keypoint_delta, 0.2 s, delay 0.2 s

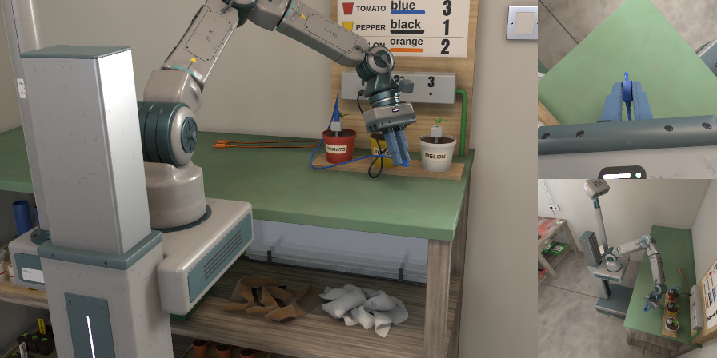R 278 448 1363, 21 89 -40, -85 -4 -53, 13. Base. Camera 540, -1 33 94, 100 4 0

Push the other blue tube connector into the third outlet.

R511430500495511542531510542 B500500500
